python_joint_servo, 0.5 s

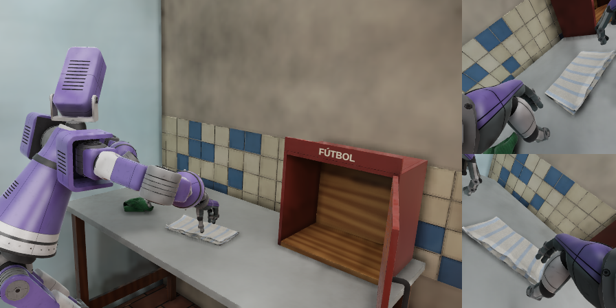R joints 115 85 -112 124 -133 31 -140, 459 -282 87, 13 5 -99, 92 36 14, 57, tips 15 11 125, 24 82 126, 6 82 125, -10 40 66. L joints 102 29 -96 132 32 -95 98, 413 6 96, 4 -1 -100, -100 8 -4, 43, tips 15 -18 124, 23 -74 125, 6 -77 125, -10 -40 66. Torso joints 417. Base. Camera -400 -1351 695, 65 72 -23, 75 -66 3
right.servo_j([2.012, 1.483, -1.951, 2.163, -2.313, 0.533, -2.446])
right.gripper.move(0.057)
right.move_thumb(0.015, 0.011, 0.125)
right.move_index(0.024, 0.082, 0.126)
right.move_middle(0.006, 0.082, 0.125)
right.move_ring(-0.010, 0.040, 0.066)
left.servo_j([1.779, 0.504, -1.682, 2.301, 0.556, -1.650, 1.717])
left.gripper.move(0.043)
left.move_thumb(0.015, -0.018, 0.124)
left.move_index(0.023, -0.074, 0.125)
left.move_middle(0.006, -0.077, 0.125)
left.move_ring(-0.010, -0.040, 0.066)
torso.move(0.417)
base.move(0.000, 0.000, 0.000)

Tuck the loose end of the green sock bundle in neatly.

right.servo_j([2.009, 1.481, -1.952, 2.162, -2.318, 0.531, -2.442])
right.move_thumb(0.015, 0.011, 0.124)
right.move_index(0.024, 0.082, 0.125)
right.move_middle(0.006, 0.083, 0.125)
right.move_ring(-0.010, 0.040, 0.065)
left.servo_j([1.803, 0.854, -1.628, 2.287, 0.717, -1.464, 1.559])
left.gripper.move(0.042)
left.move_thumb(0.015, -0.019, 0.124)
left.move_index(0.023, -0.075, 0.125)
left.move_middle(0.006, -0.075, 0.125)
torso.move(0.419)
